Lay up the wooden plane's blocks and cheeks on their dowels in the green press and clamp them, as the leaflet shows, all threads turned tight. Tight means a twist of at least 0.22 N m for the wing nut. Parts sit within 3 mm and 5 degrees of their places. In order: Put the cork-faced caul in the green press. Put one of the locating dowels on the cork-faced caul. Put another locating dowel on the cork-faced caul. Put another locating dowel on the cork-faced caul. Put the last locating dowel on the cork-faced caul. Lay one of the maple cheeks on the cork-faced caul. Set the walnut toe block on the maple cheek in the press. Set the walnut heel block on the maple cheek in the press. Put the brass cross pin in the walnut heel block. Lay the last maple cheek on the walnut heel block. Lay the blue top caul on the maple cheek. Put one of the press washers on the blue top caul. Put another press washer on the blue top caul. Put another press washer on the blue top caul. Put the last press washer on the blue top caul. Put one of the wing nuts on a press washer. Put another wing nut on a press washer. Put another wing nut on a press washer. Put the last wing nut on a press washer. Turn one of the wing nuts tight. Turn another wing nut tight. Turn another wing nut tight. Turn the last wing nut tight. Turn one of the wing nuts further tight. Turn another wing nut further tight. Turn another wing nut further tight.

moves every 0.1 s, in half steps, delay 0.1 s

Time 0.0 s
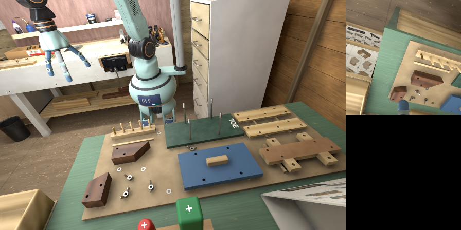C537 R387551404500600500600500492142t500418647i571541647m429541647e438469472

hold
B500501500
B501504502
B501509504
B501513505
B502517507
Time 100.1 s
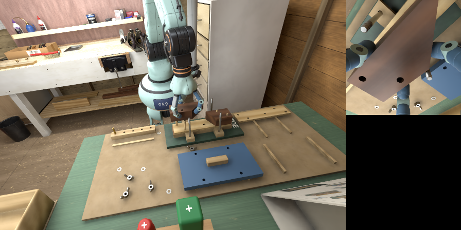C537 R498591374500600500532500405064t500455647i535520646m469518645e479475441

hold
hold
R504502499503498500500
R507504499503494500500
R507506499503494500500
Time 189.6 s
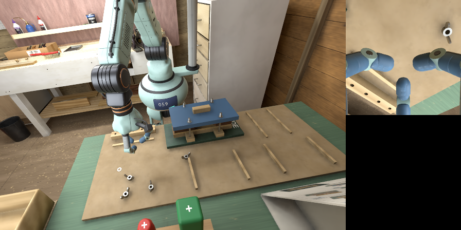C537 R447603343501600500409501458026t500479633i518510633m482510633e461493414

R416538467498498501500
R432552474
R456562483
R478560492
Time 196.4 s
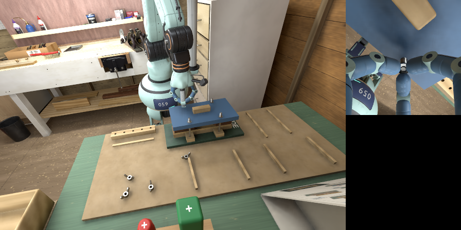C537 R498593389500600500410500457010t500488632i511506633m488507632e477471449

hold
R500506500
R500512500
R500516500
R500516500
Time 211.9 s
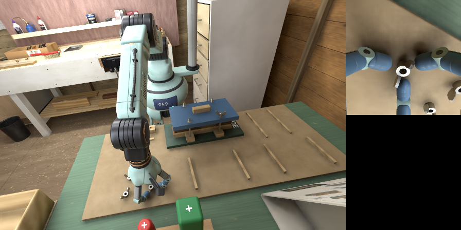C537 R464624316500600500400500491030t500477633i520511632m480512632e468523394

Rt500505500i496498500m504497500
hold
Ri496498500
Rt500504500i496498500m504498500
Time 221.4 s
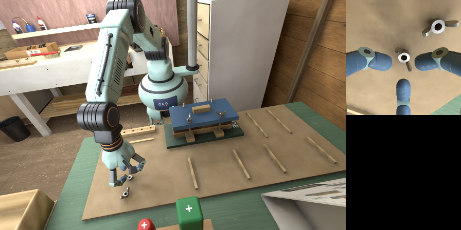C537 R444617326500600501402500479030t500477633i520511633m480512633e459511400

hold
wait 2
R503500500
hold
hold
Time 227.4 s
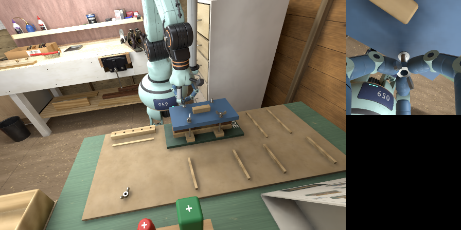C537 R498591389500600500402500481011t500487632i513506632m489506632e477471451

R501508502496500501500
R501510502497500502500
R500510500497500502500
R500512500
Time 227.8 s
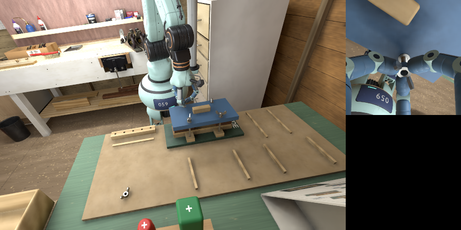C537 R498593389499600497402498481011t500487632i513506632m489506632e477471451

R500514500
R500516500
R500514500
R500510500
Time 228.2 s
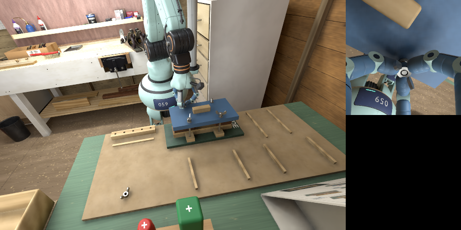C537 R498595389499600497402498481011t500487632i513506632m489506632e477471449

hold
hold
R502502499500528500500
R502502499499558498500i489496492m509498495
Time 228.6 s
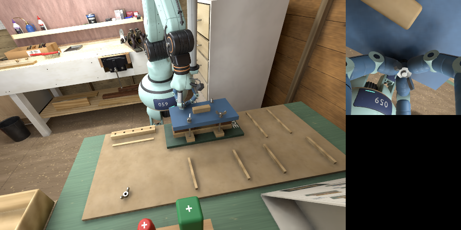C537 R498596389498600497401498489010t500487631i513506632m489506632e478472449

R502502499500570497500
R500502500500566497500
R499502498500540500500
R499502498500514500500
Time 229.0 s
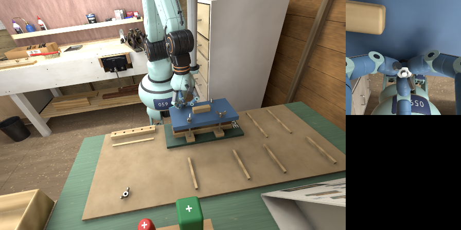C537 R498596389499600497405500531010t500487631i513507632m489507631e478472448

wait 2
Rt500502499i494498497m504499498
Rt500501500i499500500m501500500
Rt500498500i502501500m498501500
Rt500496500i503502500m497502500
Rt500491501i507504500m492505500
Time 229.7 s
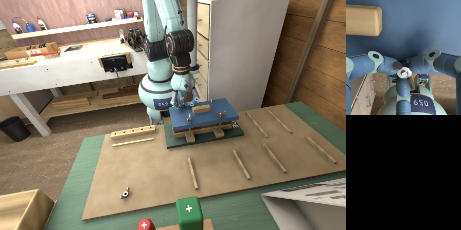C537 R498596389499600497405500532015t500485631i515508632m488507632e478472448

Rt500490502i507505500m491505501
Rt500492501i504503500m493504501
Rt500498500i501501500m497501501
hold
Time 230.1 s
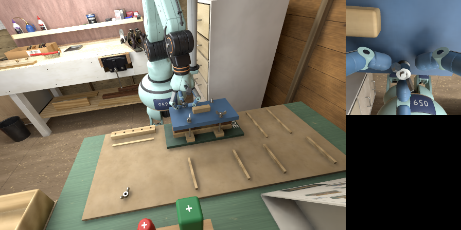C537 R498596389499600497405500532031t500476633i520511632m479512633e478472448

Rt500502500
Rm501500500
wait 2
R501478502
R499456498
R491448485500494500500
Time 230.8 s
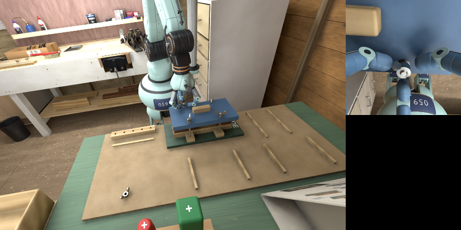C537 R498593389499600497405500532030t500477633i520511632m480512633e477471451

R478454469500488500500
R463484445500480500500
R449512425500470500500
R443524417501466502500
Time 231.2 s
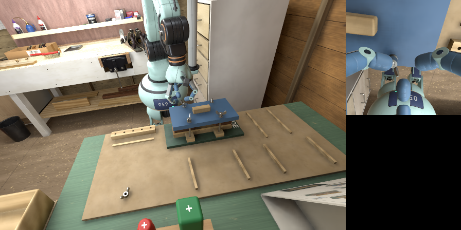C537 R492586381499600497402500520030t500477633i520511632m480512633e476472447

R441526417501466502500
R442524419500468500500
R442526419500468500500
R443526417498468501500
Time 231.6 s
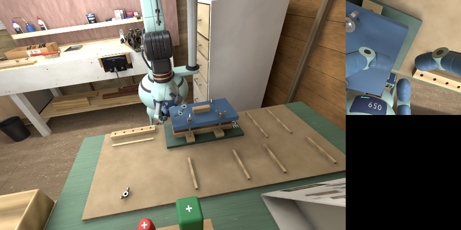C537 R479592362500600499400500495030t500477633i520511632m480512633e473479431

R443526417498466501500
R443524417498466501500
R443526417498466501500
R443526417500468500500
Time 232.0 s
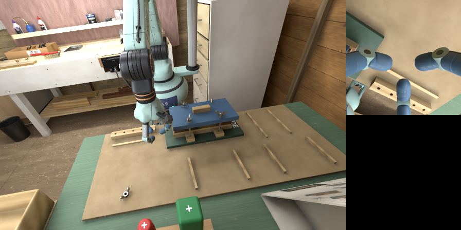C537 R467597344500600499405500470030t500477633i520511632m480512633e469490417

R442526419500468500500
R442524419498468501500
R445524419498468501500
R447528422498468501500
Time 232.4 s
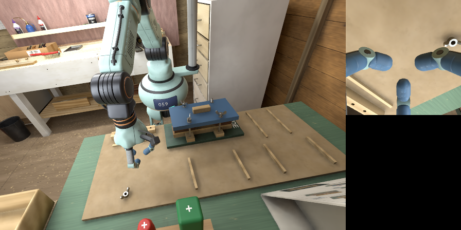C537 R456602329500600500413500450030t500477633i520511632m480512633e464501406

R450534430498470501500
R464540450498480501500
R478546469498488501500
R491544485498494501500
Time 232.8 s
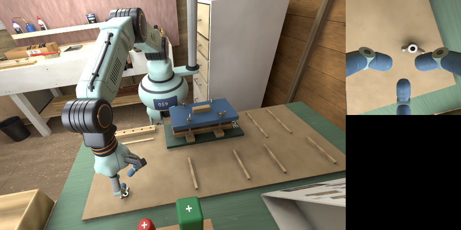C537 R445610313500600500426500433030t500477633i520511632m480512633e458523394

R498538494
R499524498
hold
R500500500
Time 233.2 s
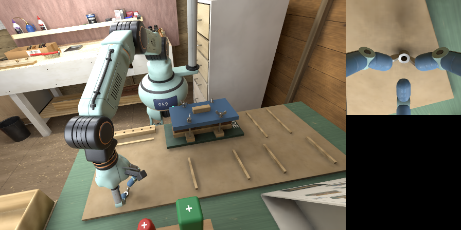C537 R444617312500600500427500432030t500477633i520511632m480512633e458526393

hold
R500502500
R500512500500512500500
R500524500500522500500
R500528500500526500500
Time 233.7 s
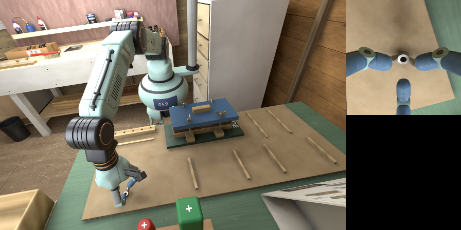C537 R444619312500600500423500436030t500477633i520511632m480512633e458527392

R498528501500524500500
R498522501500514500500
R500514500
R500506500
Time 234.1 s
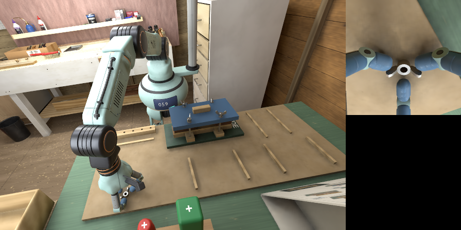C537 R444624312500600500415500447030t500477633i520511632m480512633e458530392

R500502500
hold
Rt500505500i496498501m504497500
Ri496498500
Ri496498500m504497500
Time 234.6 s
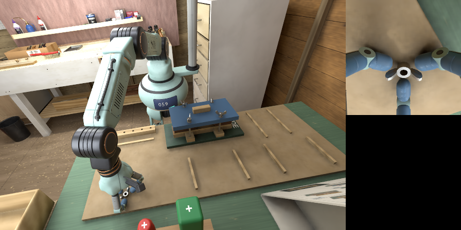C537 R444624312500600500415500447026t500480633i519511633m482511633e458530392

Rt500504500i495498500m505498500
Ri496498500m505498500
Rt500504500i496498500m505498500
Rt500504500i495497500m500499500
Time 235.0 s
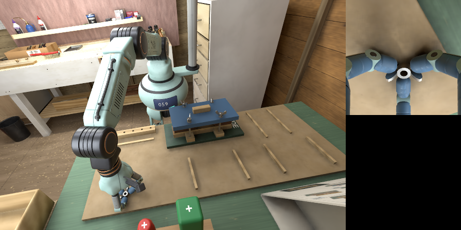C537 R444624312500600500415500447016t500484633i514508633m487508633e458530392

Rt500499500
Ri495497499m500500499
R500502500t500502498i498499498m503499498
Rt500506497i495498496m507497496
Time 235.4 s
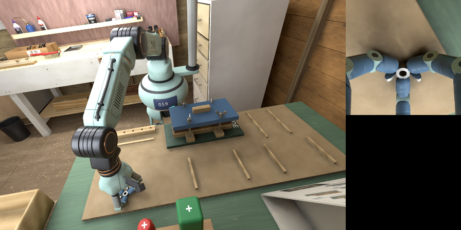C537 R444624312500600500415500447014t500484633i511506633m486508633e458530391

Rt500508496i493496494m510495494
Rt500507496i492495494m510494493
hold
Ri492496495
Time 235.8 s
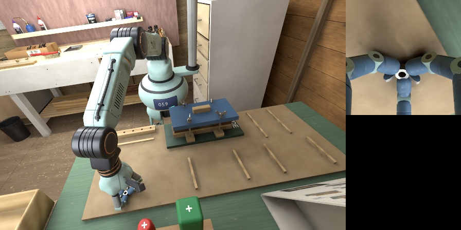C537 R444624312500600500415500447010t500486632i510505632m488508632e458530391

hold
hold
R500488500
R500476500
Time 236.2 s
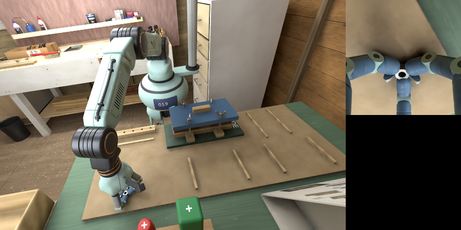C537 R444624312500600500415500447010t500487632i510506632m488508632e458529392

R500462500
R500448500
R500424500
R502406503
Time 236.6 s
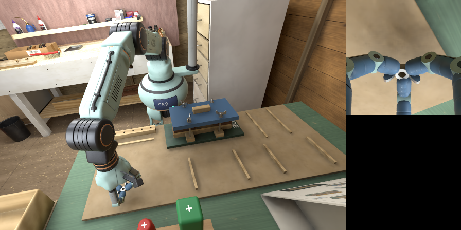C537 R444614312500600500415500447010t500487632i510506632m488508632e458523394

R516406518500496500500
R536416533500490500500
R555444551502482499500
R570470567502476499500
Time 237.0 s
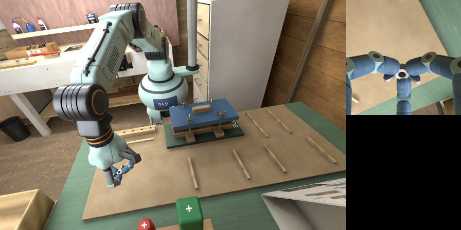C537 R449596317499600499418499443010t500487632i510506632m488508632e462508402

R578484574500474500500
R579484575500474500500
R578486574502476499500
R578486574503476500500
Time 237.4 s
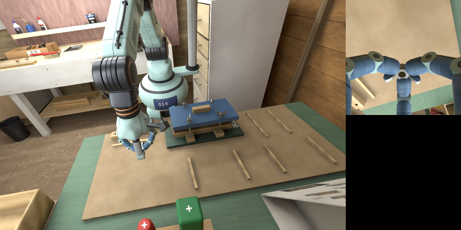C537 R466592333500600499431499428010t500487632i510506632m488508632e470492415

R576486572503474500500
R578486574502474499500
R576486572502476499500
R578484574502476499500
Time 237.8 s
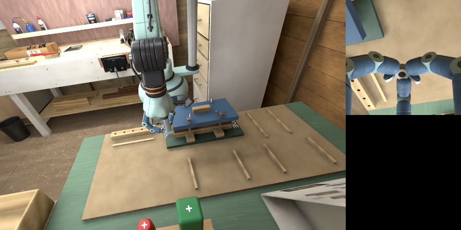C537 R481589347499600499444499417010t500487632i510506632m488508632e475485424

R578486574502474499500
R576486572502474499500
R576486572502476499500
R578486574502476499500
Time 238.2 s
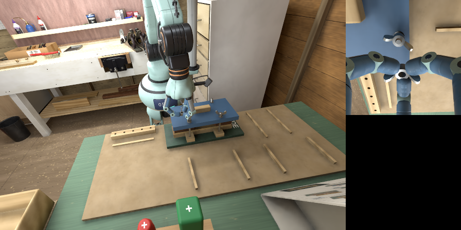C537 R500586365500600499463499407010t500487632i510506632m488508632e480476438

R576486572502474499500i492497495m509493493
R578486574503474500500
R575488571503476500500
R573492568502476499500
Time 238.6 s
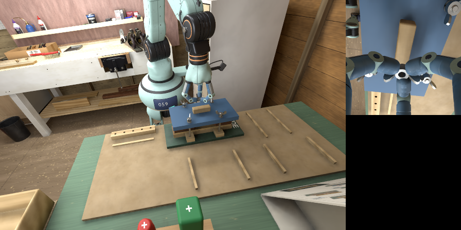C537 R516583382499600499481499402010t500487632i510506632m487508632e483473447

R556510553502482499500
R539528538502488499500
R522540518502494499500
R508540507
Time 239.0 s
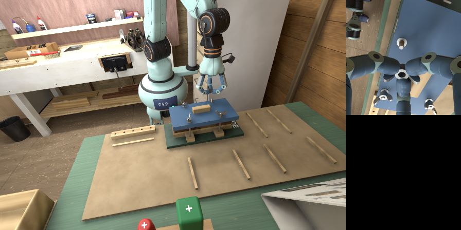C537 R527586392499600499493499400010t500487632i510506632m487508632e485473448

R501526502
hold
Ri493497496m510494493
hold
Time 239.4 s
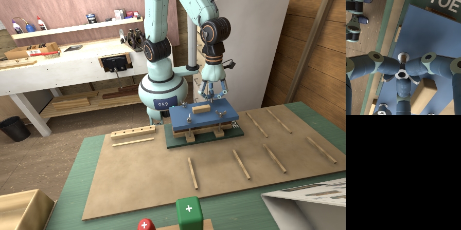C537 R528591393500600500494500400010t500487632i510506632m487508632e487474447

hold
R503502500
R504506499500500503500
R504508499499500506500
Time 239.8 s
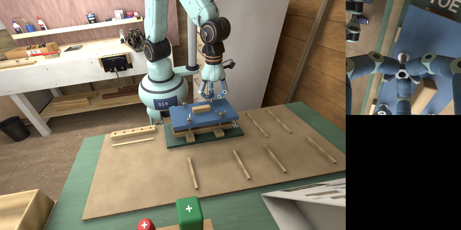C537 R528591393500600500494500400010t500487632i510506632m488508632e487474446

R503508500501500504500
R500508500
R500508500
R500510500
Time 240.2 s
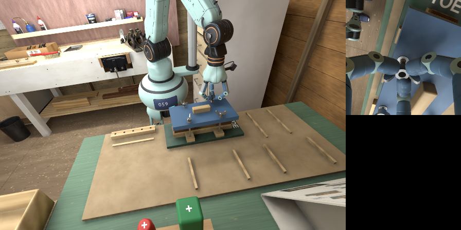C537 R528593393497600500494500400010t500487632i510506632m488508632e488475445

R500514500
R500514500
R500512500
hold
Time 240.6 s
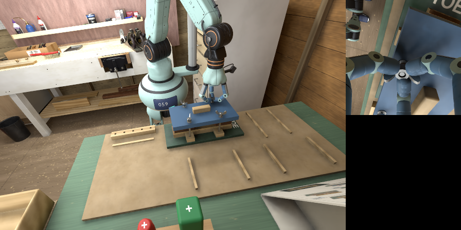C537 R528595393497600500494500400010t500487632i510506632m487508632e489476444

hold
R503502500498528501500
R503502500498558501500
R503502500497570500500
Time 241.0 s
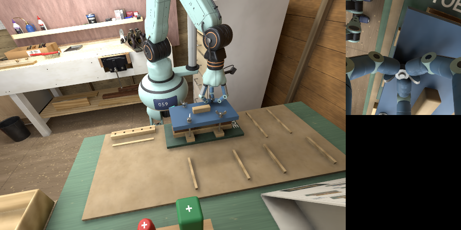C537 R528596393496600500480499402010t500487632i510506632m487509632e490476443

R501502502497566500500
R501502502499542498500
R503502500500514500500
hold
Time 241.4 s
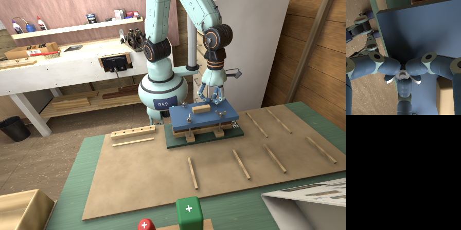C537 R528596393497600500445498417010t500487632i510506632m488509632e490476443

hold
Rt500503498i496498498m505496496
Rt500499500i499500500m501500500
Rt500498500i502501500m498501500
Rt500496500i504502500m497502500
Rt500491501i510505500m493503500
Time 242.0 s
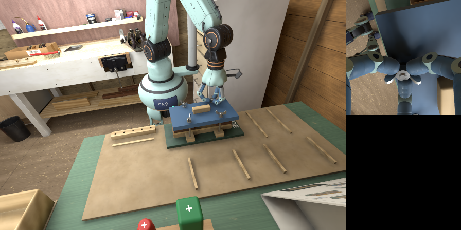C537 R529596393497600500445498416015t500485632i512507632m486511633e490476443

Rm492503500
Rm494501500
Rm499499500
hold
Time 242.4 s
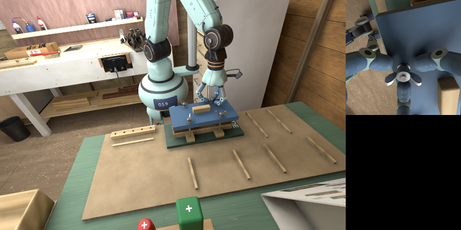C537 R529596393497600500445498416030t500477633i520512632m479512633e490476443

hold
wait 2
R500484500
R500466500
R498452501
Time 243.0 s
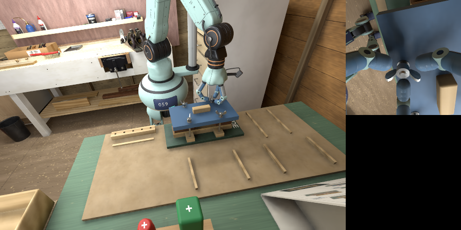C537 R529592393497600500445498416030t500477633i520512632m480512633e488475445

R500444500
R500452500
R500466500
R500482500
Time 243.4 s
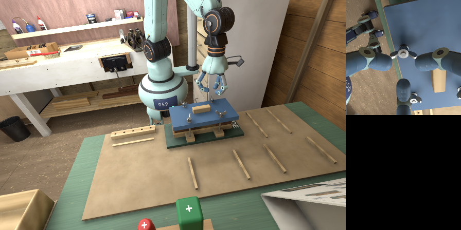C537 R528582393497600500445498417030t500477633i520512632m480512633e485472450

hold
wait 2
Rt500498502i502501502m498501502
Rt500486510i512507511m487507511
Rt500464516i531518516m469518516
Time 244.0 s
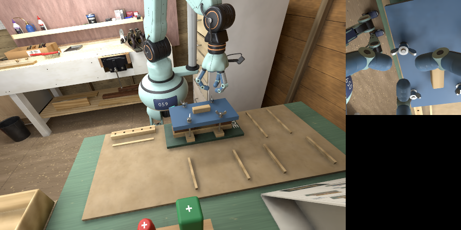C537 R528582393497600500445498417032t500476634i521512633m479512634e485472450

Rt500450512i544525512m456525512
Rt500461504i539522503m461522503
Rt500475498
hold
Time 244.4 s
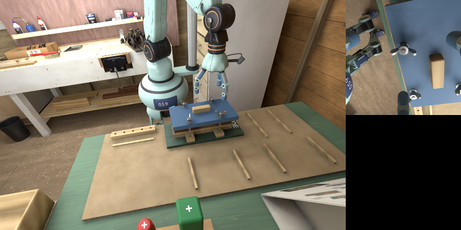C537 R528582393497600500445498417126t500429649i562536649m438535649e485472450

Ri503502499m497502499
Rt500498499
R499490496500496500500
R499476488498488501500
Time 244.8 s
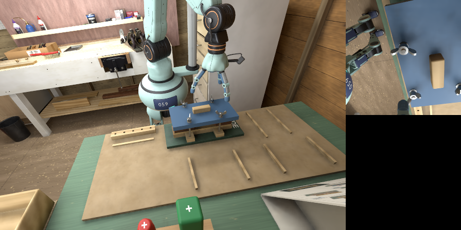C537 R528581393497600500445498416142t500418647i571541646m429541647e485472450

R496472478494474502500
R493478465490454503500
R492486453487440503500
R491494449486438501500
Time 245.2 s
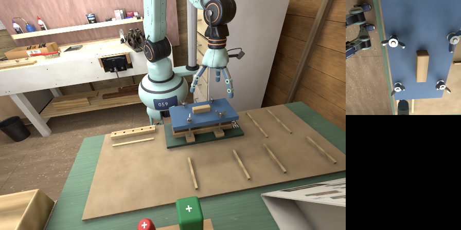C537 R527576386496600493469492405142t500418647i571541646m429541647e484472451

R490512452486442498500
R492538461489452499500
R496554475492468499500
R497554490
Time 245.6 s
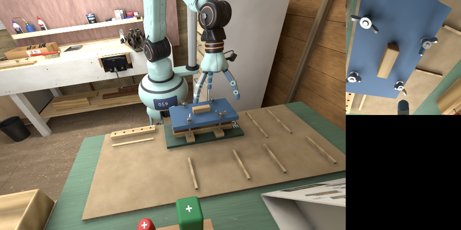C537 R526581377501599484508484402142t500418647i571541646m429541647e484473447

R499538498
hold
hold
R500500500
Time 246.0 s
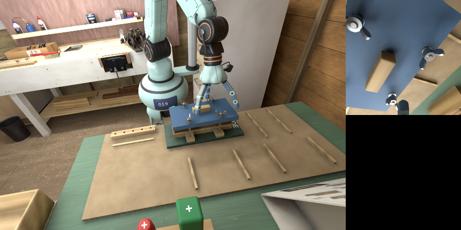C537 R526587376502598483511483402142t500418647i571541646m429541647e486474445

hold
R511500504
R528500514
R542500508
